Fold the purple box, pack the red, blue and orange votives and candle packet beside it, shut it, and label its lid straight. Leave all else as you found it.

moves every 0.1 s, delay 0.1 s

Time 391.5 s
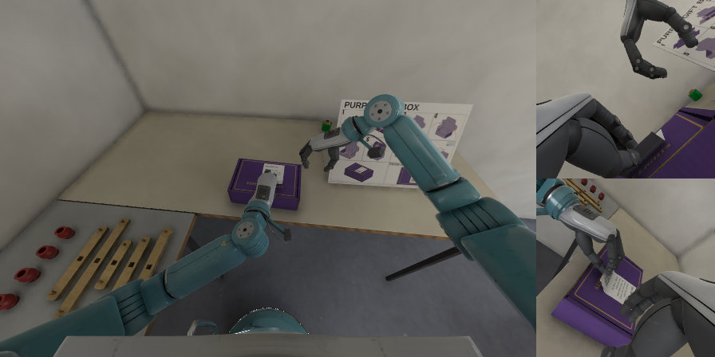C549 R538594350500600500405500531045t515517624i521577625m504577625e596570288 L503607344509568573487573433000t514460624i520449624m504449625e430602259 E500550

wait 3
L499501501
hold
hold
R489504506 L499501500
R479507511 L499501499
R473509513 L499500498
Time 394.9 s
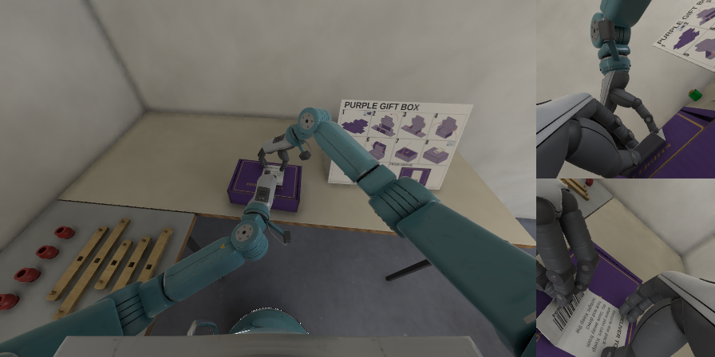C550 R505607361500600501406500533045t515517624i521577625m504577625e568570298 L503607343509568573487573433000t515461624i522450625m504449625e430602257 E500550

R497504477 Li499505497
R499510488
R499513496
R500512499
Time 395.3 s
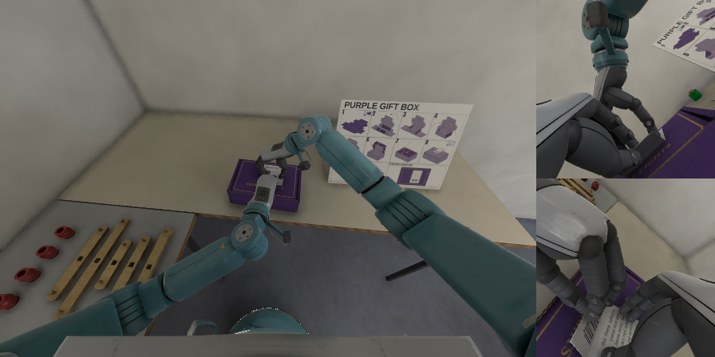C549 R504610355499600501406499533045t515516624i521577625m504577625e571574294 L503607343509568573487573433000t515460624i522449624m504449625e430602258 E500550

R501512499
hold
Rt500500501
hold
Rt500501501i501501501
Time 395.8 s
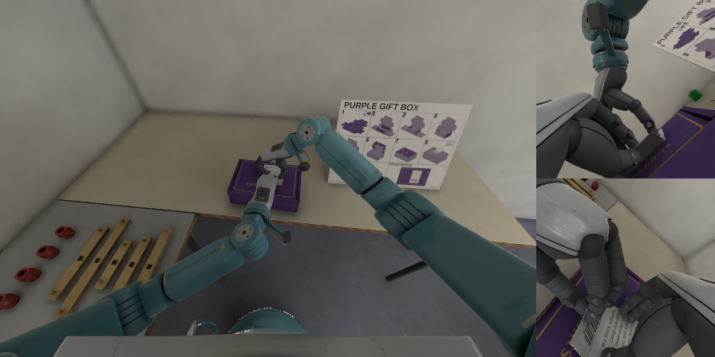C549 R504610356500600501406499533046t515516624i521577625m504576625e570574295 L503607343509568573487573433000t515460624i522449624m504449625e430602258 E500550

Lt500495498i499503499m500502499
L500499501t500499500i500501500m500501500
Rm500502501 L500498501t500501500i500499500m500499500
Lt500502500i500498500m500498500
L500498500t500502500i500497500m500497500
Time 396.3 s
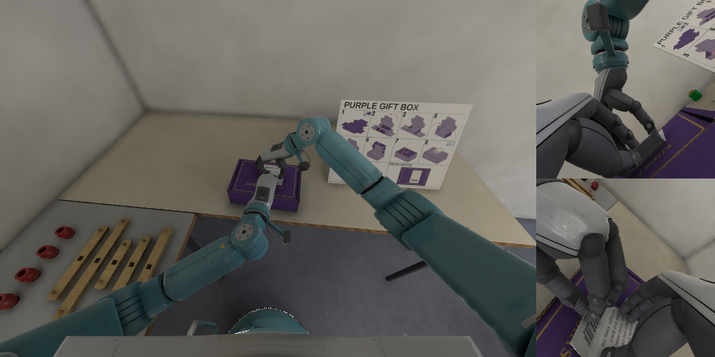C549 R504610356500600501406499533045t515516625i521577626m504576625e570574295 L503606343509568573487573433000t515462624i521449624m504449625e430602258 E500550

Rm500503501 Lt500503500i500496500m500496500
Lt500509500i500491501m500489500
L500499500t500511499i500489501m500488500
Lt500511499
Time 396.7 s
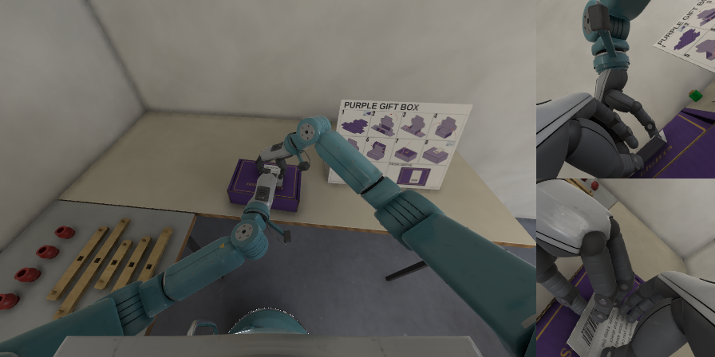C549 R504610355500600501406499533046t515516625i521577626m504576625e570574295 L503606343509568573487573433016t515471625i521440625m504439625e430602258 E500550

Ri500500499 Lt500508499i500495500
hold
Rt499501500m500504501 Li500499500
L499499494t500501500
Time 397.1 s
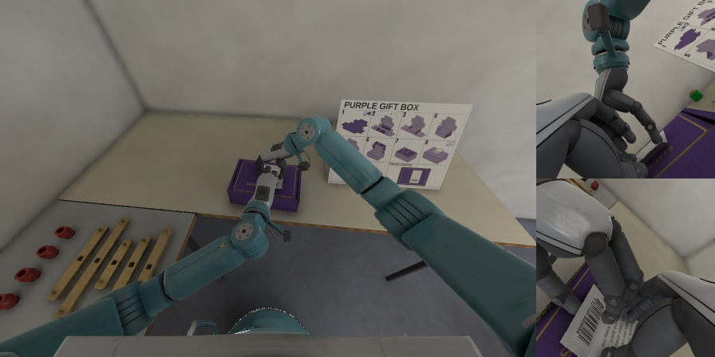C549 R504610355500600501406500533045t515516625i521577625m504577625e570574295 L503606343509568573487573433027t515477624i521435625m504434625e430602258 E500550

Ri500500501 L498498490
L497496485t500497500
Rm501504502 L495495487t500495500e492501495
L489493488
